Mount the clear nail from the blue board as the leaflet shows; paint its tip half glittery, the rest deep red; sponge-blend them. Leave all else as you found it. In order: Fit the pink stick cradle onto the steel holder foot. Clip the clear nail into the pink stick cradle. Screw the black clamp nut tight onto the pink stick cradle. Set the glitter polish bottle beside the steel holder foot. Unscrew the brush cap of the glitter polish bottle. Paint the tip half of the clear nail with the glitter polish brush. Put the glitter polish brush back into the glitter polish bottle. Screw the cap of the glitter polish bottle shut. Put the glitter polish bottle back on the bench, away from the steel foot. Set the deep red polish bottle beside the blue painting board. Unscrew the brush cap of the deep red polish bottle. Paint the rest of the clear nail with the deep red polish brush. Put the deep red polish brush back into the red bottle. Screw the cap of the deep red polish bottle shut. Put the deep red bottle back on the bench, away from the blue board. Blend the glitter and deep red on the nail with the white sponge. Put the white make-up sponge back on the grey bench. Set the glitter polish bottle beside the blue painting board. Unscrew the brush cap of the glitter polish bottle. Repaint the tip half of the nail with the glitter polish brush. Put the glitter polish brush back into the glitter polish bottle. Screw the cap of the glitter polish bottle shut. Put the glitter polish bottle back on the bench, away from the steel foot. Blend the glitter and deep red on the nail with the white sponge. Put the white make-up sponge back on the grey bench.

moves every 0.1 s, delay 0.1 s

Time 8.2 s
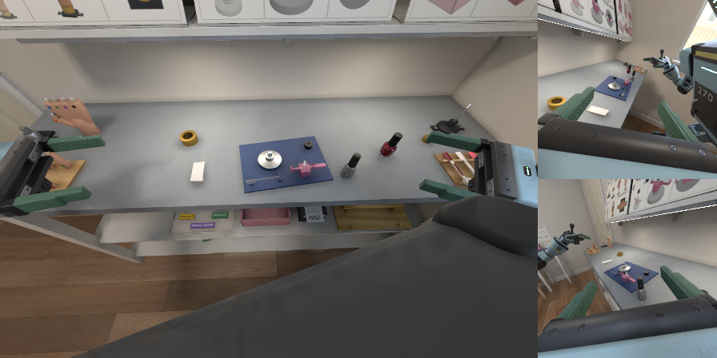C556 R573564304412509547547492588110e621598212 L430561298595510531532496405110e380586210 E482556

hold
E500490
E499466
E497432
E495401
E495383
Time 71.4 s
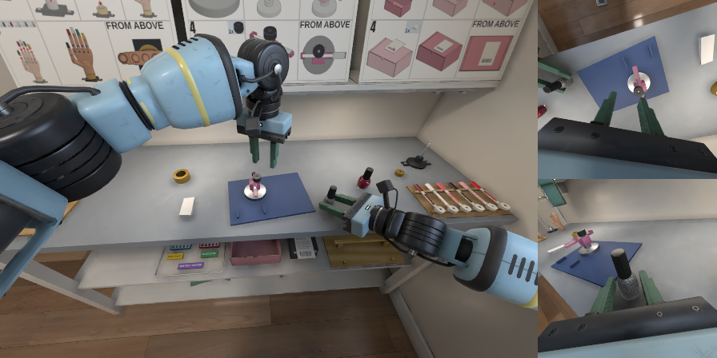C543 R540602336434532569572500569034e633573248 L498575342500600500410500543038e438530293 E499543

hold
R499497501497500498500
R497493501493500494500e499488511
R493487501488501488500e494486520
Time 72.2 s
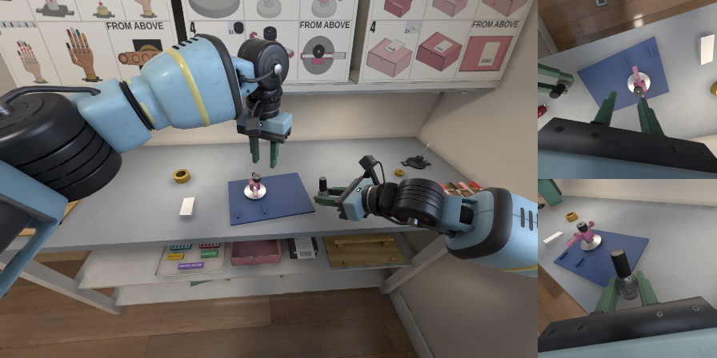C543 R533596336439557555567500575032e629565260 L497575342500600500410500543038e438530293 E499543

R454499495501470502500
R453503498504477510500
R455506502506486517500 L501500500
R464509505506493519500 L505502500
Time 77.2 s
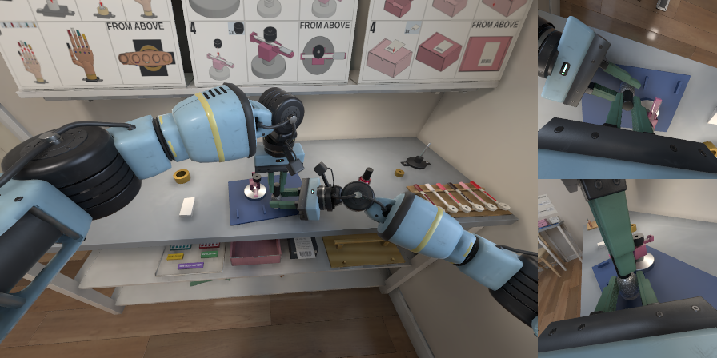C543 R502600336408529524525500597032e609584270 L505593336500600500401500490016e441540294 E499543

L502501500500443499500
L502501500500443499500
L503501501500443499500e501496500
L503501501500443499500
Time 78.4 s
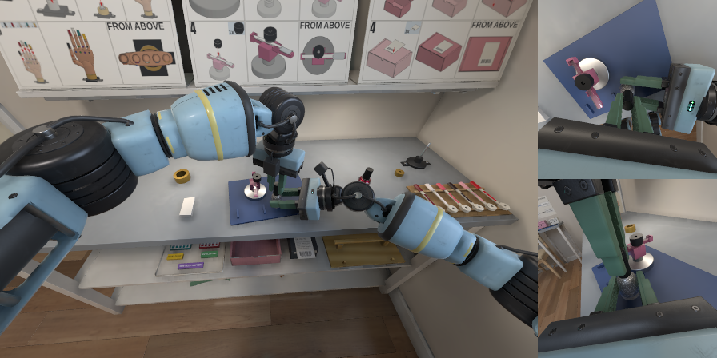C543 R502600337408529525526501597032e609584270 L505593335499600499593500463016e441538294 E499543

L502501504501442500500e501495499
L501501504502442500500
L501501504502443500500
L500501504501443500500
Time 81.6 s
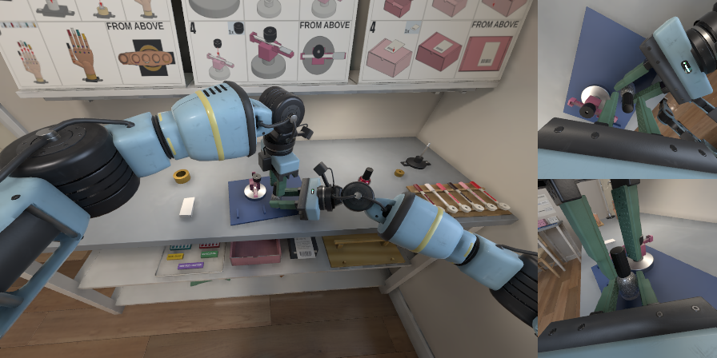C543 R502600336408530525526500597032e609584270 L506592335500600500528500404031e441539294 E499543

L500501500500553500500
L499501501500554500500
L500501501500554500500
L500500501499553500500
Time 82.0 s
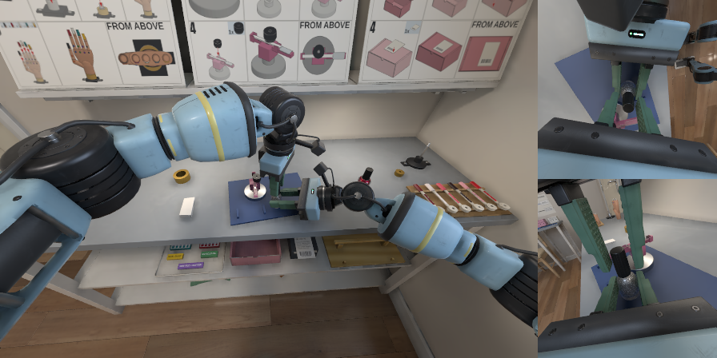C543 R502600336408530525526500597032e609584270 L506592335500600500451500413031e441539294 E499543

L500500500499553500500
L500500500500553500500
L500501500500554500500
L500501501500554500500
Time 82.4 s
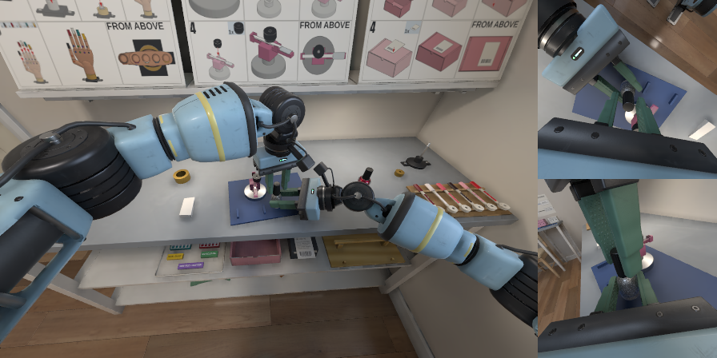C543 R502600336408530525526500597032e609584270 L506592335500600500404500474031e441540294 E499543

L500500501500553500500
L500500501500550500477
L500500500500532500500
hold
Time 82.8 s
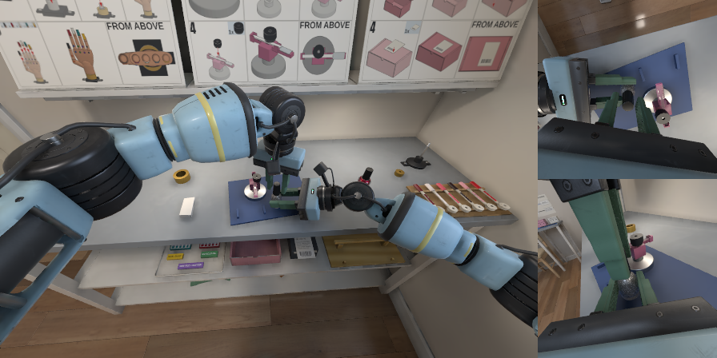C543 R502600336408530525526500597032e609584270 L506592335500600500411500546023e441540294 E499543

hold
L500500501499496500500
L500500501500479500500
L500500500500459500500
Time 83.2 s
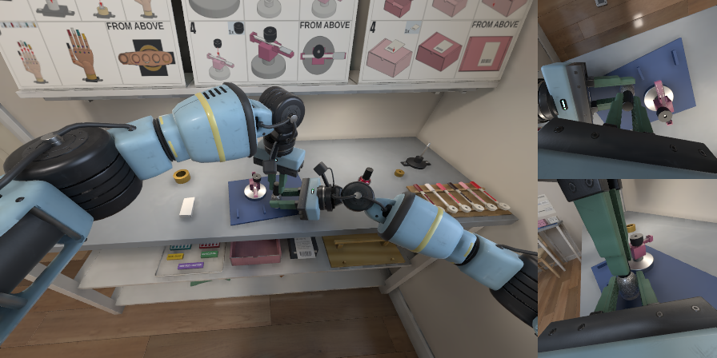C543 R502600336408530525526500597032e609584270 L506592335500600500410500544017e441540294 E499543

L500500500500449500500e500496500
L501500500500448500500
L501500500500448500500
L501500500500448500500
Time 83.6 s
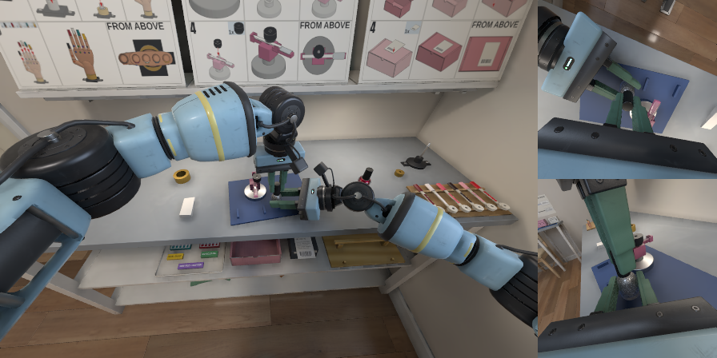C543 R502600336408529525526500597032e609584270 L505592335499600500402499482017e441539294 E499543

L501500500500448499500
L502500500500448499500
L502500501500448499500
L502500501500448500500
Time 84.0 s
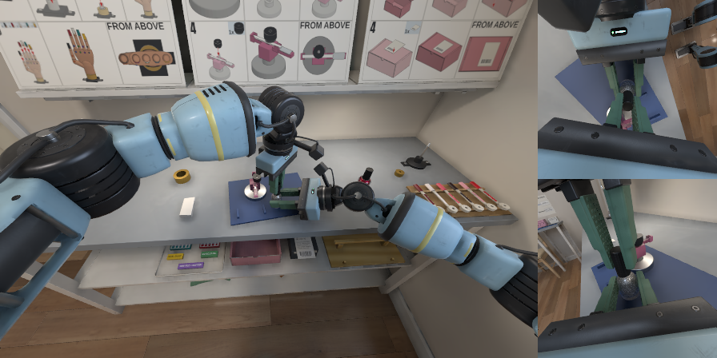C543 R502600337408529525526500597032e610584270 L505592335500600500443499418017e441539294 E499543

L502500501500448499500
L502500501501448499500
L502500501501448499500e499494500
L502500502501448499500
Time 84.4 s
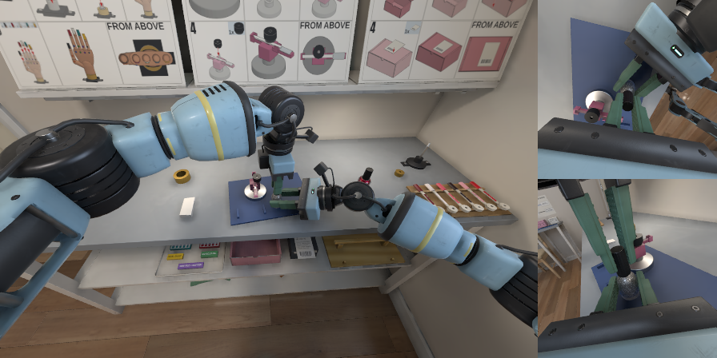C543 R503600337408529525526500597032e609584270 L505592335499600499526500403017e441539294 E499543

L502500502501448499500
L502499502501451499500
L502497502501469500500
L502495502
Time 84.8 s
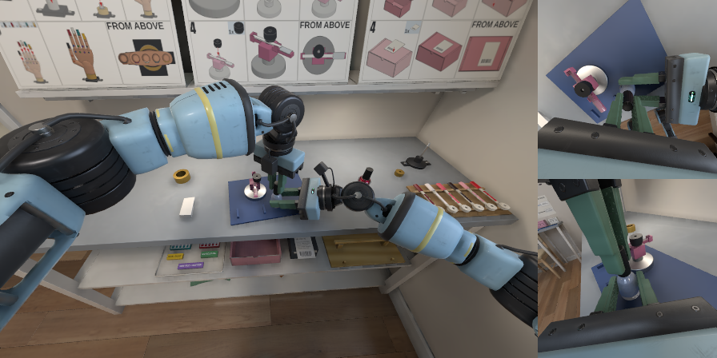C543 R502600337408529525526501597032e609584270 L505592335500600500583500444017e440537294 E499543

hold
L501498502
hold
L501499502500500499500
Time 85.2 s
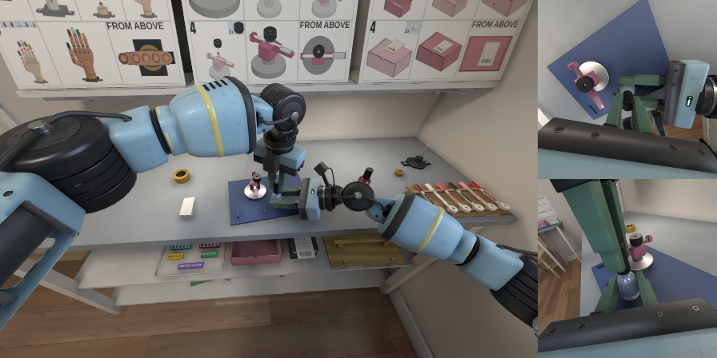C543 R502600337408529525526501596032e609584270 L505591335499600500585501447017e441536294 E499543

hold
hold
hold
hold
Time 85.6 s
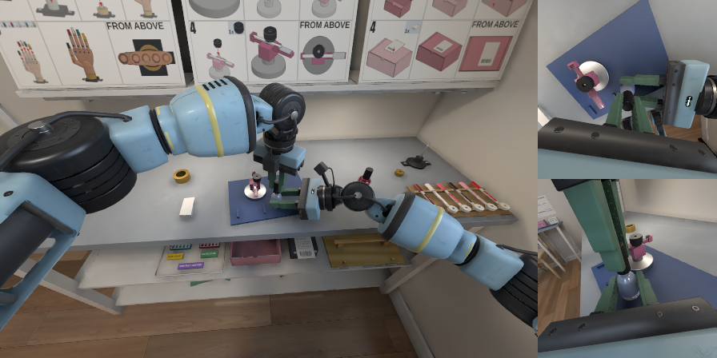C543 R502600337408529525526500596032e609584270 L505591335499600499585500448017e441536294 E499543

hold
hold
hold
hold
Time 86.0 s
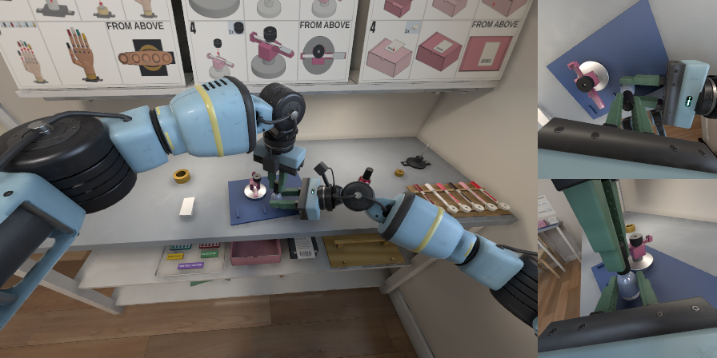C543 R502600337408529525526500596032e609584270 L505591335499600499585500448017e441536294 E499543

hold
hold
hold
hold
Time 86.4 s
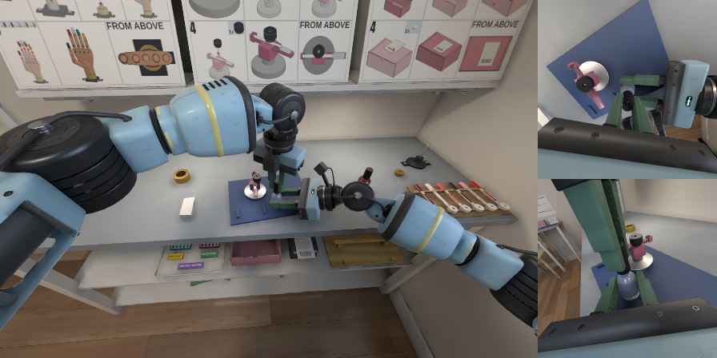C543 R502600337408529525526500596032e609584270 L506591335499600499585500448017e441536294 E499543

hold
hold
hold
hold
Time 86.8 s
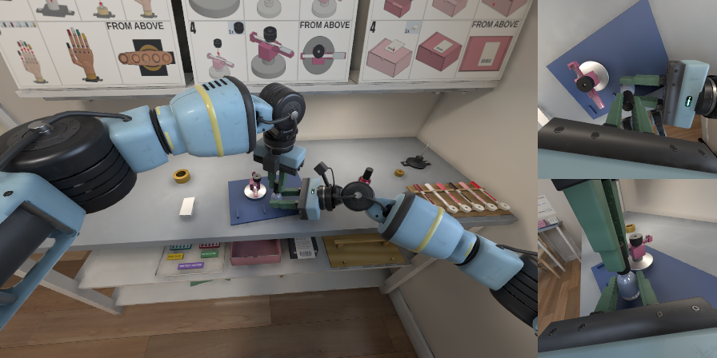C543 R503600337408529525526500596032e609584270 L506591335499600499585500448017e441536294 E499543

hold
L501497502
L501493502
L501489502
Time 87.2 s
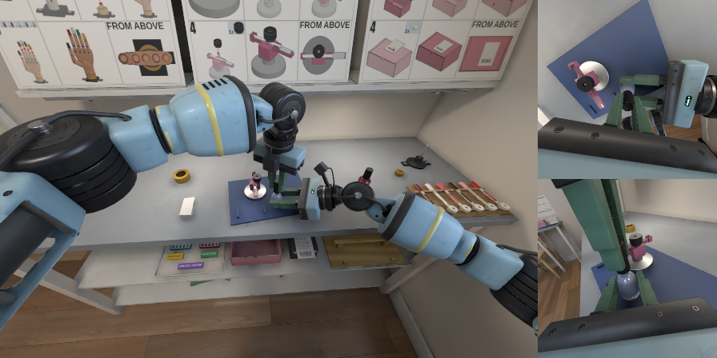C543 R503600337408529525526500596032e609584270 L506590335500600499585500448017e441536294 E499543

L500488501
L500487501
L500487501
L500489500
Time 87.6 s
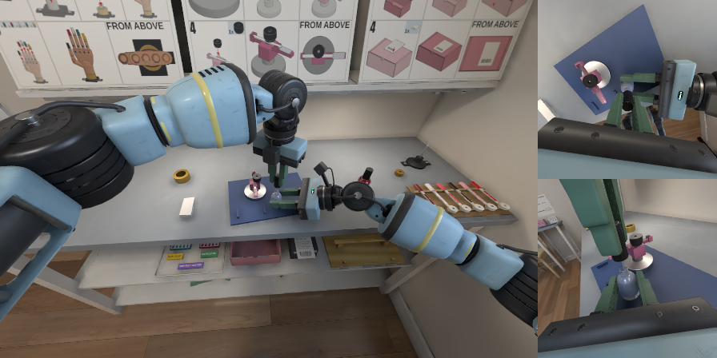C543 R502600337408530525526500597032e609583270 L506585335500600500585500448017e441533294 E499543

L500492500
hold
hold
hold
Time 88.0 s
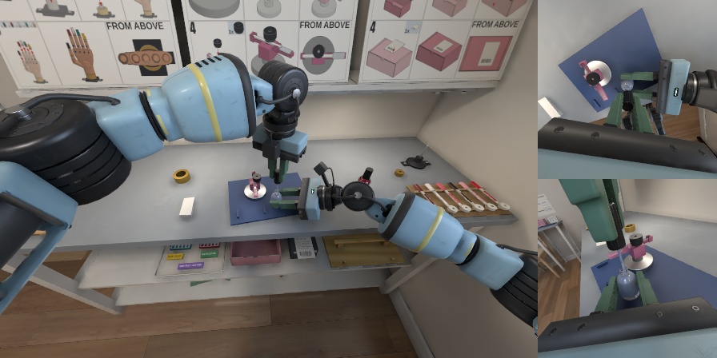C543 R502600337408530525526500597032e609583270 L506582335500600500585500447017e441532293 E499543

hold
hold
hold
hold
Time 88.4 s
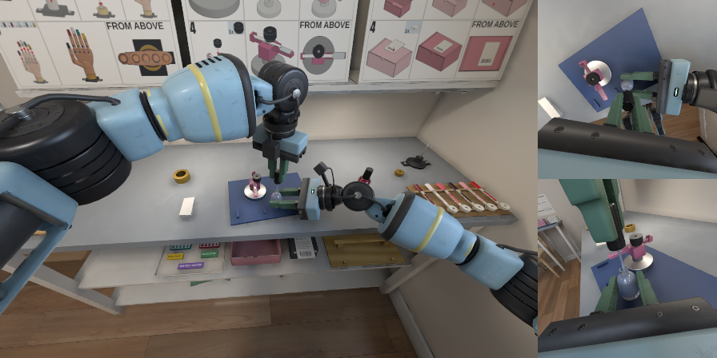C543 R502600337408530525526500597032e609583270 L506582335500600500585500447017e441532293 E499543

L500495500
L499491500501500499500
L493492497506500496500
L487496493512500493500
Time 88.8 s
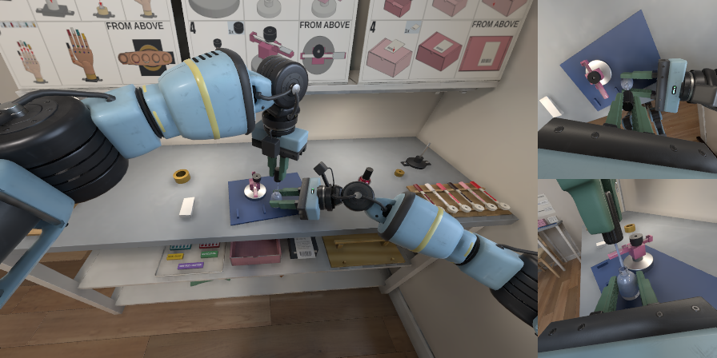C543 R502600337408530525526500597032e609583270 L505580335501600501585500447017e441531293 E499543

L482498489516500490500
L480500487518500489500
L480501487519500489500
L479502486520500488500
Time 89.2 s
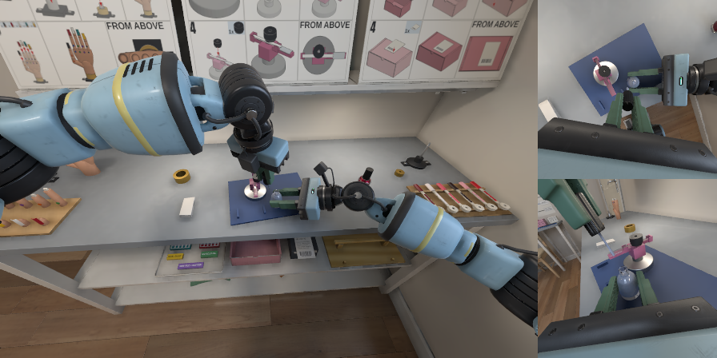C543 R502600337408530525526500597032e609583270 L497579330515595525585500447017e419530291 E499543

L475504484523500486500
L473505483525501485500e443515473
L477505484521501487500e453516474
L484504488516501490500e467516479
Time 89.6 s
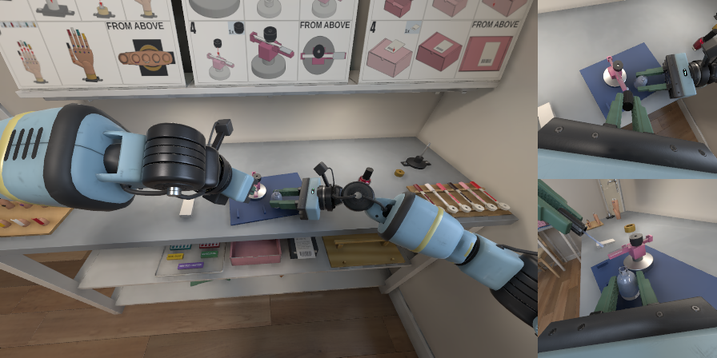C543 R503600337408530525526500597032e610584270 L487581323534577555585500447017e395535282 E499543

L491504494510500494500
L497501498
hold
hold
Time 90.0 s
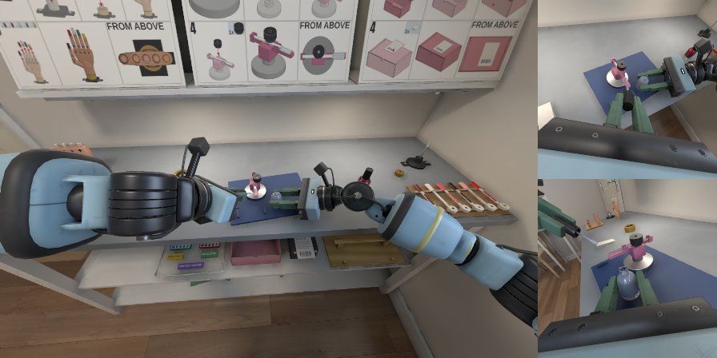C543 R502600337408530525526500597032e609584270 L483582320540567563585500447017e385540276 E499543

hold
hold
hold
hold
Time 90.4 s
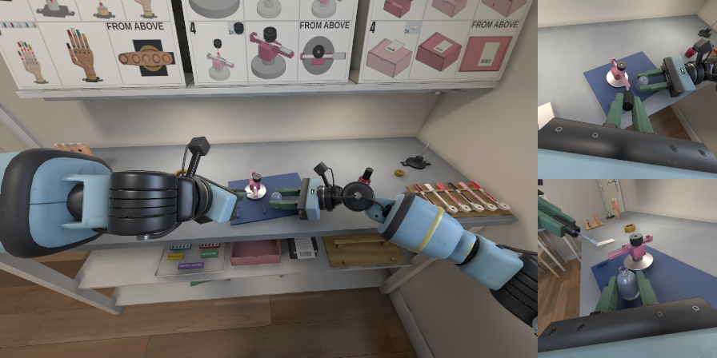C543 R502600337408530525526500597032e609584270 L484582320539567563585500447017e385540276 E499543

L500500501
hold
hold
hold
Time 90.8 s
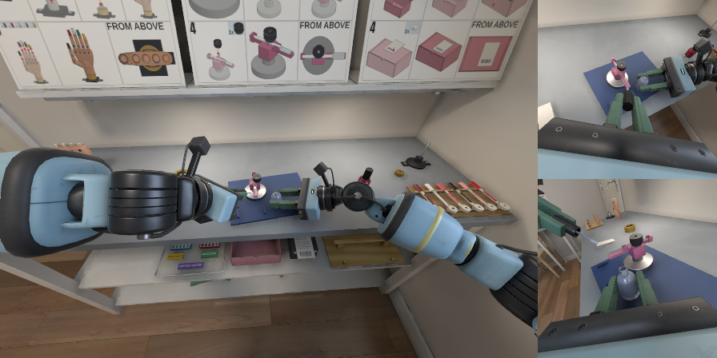C543 R502600337408530525526500597032e609584270 L484582320539567563585500447017e385540276 E499543

hold
hold
hold
hold
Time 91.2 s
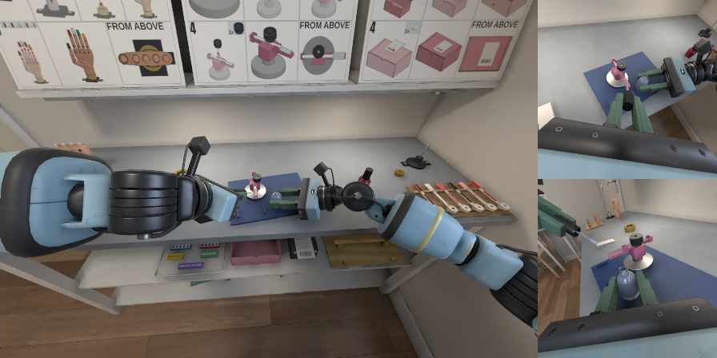C543 R502600337408530525526500597032e609584270 L484582320539567563585500447017e385540276 E499543

hold
hold
hold
hold
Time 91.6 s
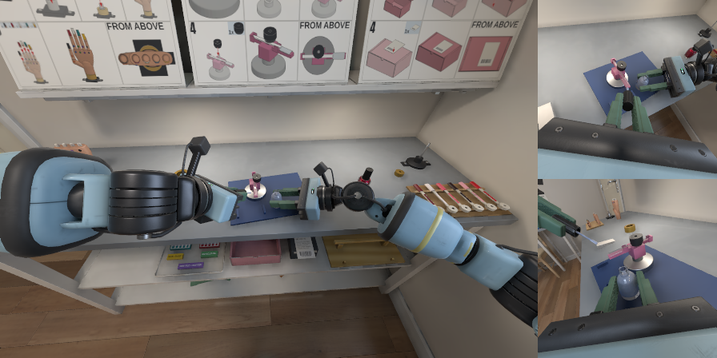C543 R502600337408530525526500597032e609584270 L484582320539567563585500447017e385540276 E499543

hold
hold
hold
hold
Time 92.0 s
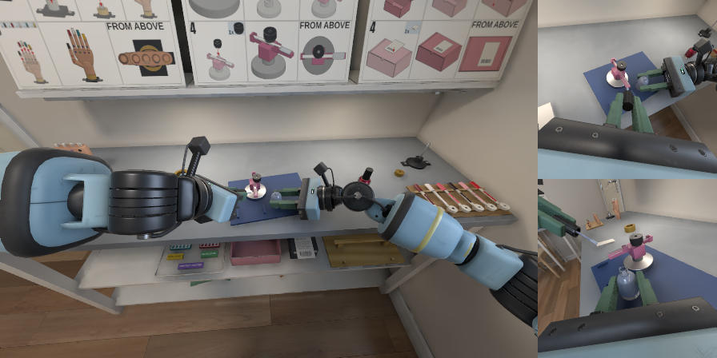C543 R502600337408530525526500597032e609584270 L484582320539567563585500447017e385540276 E499543

hold
hold
hold
hold
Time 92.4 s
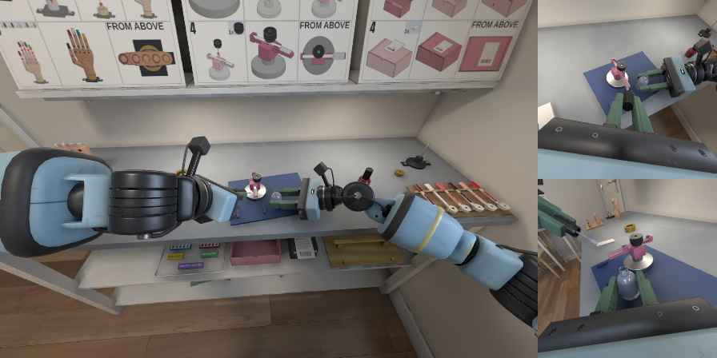C543 R502600337408530525526500597032e609584270 L484582320539567563585500447017e385540276 E499543

hold
hold
hold
hold
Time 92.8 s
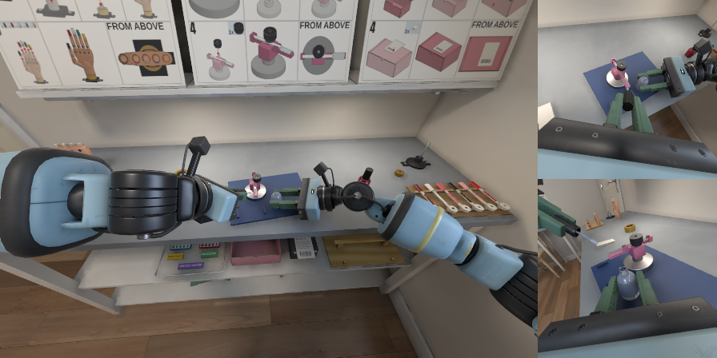C543 R502600337408530525526500597032e609584270 L484582320539567563585500447017e385540276 E499543

hold
hold
hold
hold
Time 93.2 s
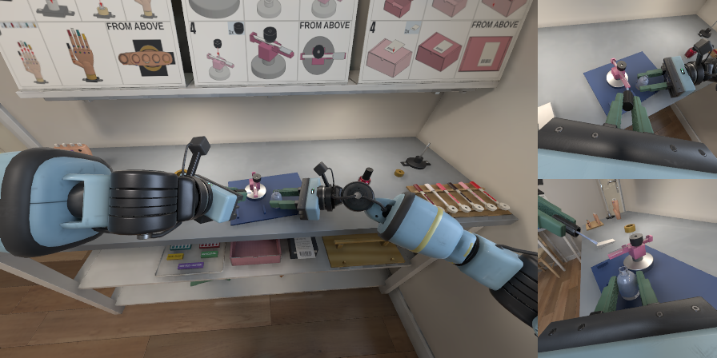C543 R502600337408530525526500597032e609584270 L484582320539567563585500447017e385540276 E499543

hold
hold
hold
hold
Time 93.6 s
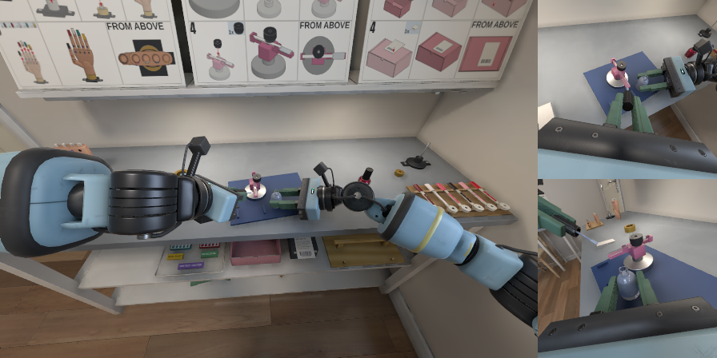C543 R502600337408530525526500597032e609584270 L484582320539567563585500447017e385540276 E499543

hold
hold
hold
hold
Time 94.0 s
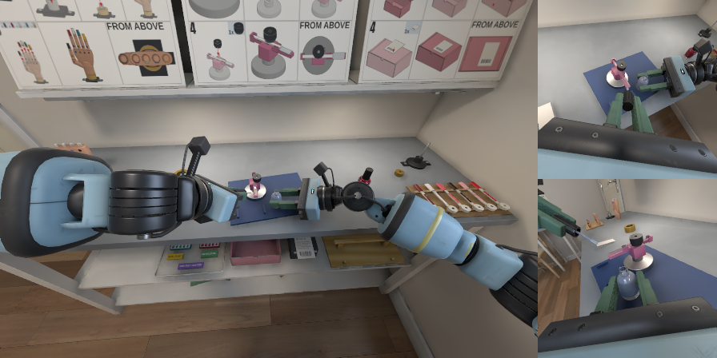C543 R502600337408530525526500597032e609584270 L484582320539567563585500447017e385540276 E499543

L500504505
L501508510
L501510512
L501509511
